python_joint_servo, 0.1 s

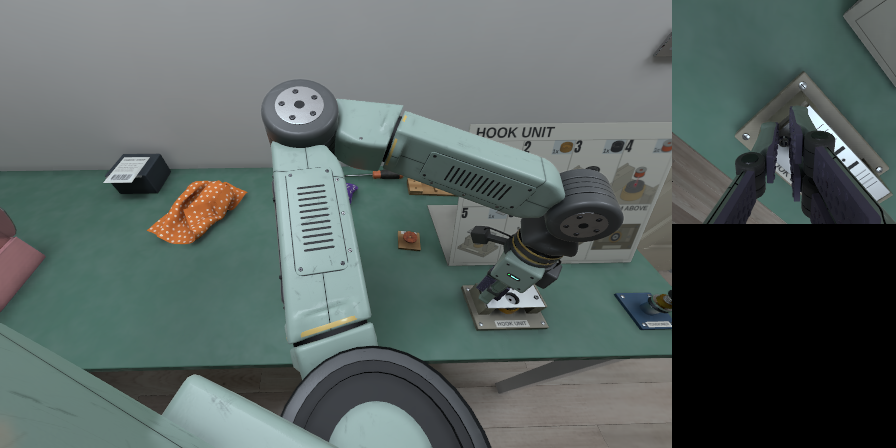R joints -40 109 86 129 73 81 -159, 550 -166 845, 0 0 -100, 94 -34 0, 8. Torso joints 599. Base. Head 22 50. Camera 227 29 1324, 60 24 -77, 37 -93 0
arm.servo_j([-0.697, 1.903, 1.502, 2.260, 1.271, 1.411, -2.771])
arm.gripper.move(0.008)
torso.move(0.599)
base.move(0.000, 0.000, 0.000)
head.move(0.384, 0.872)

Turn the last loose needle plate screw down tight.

arm.servo_j([-0.687, 1.867, 1.489, 2.251, 1.289, 1.446, -2.452])
arm.gripper.move(0.000)
head.move(0.383, 0.872)
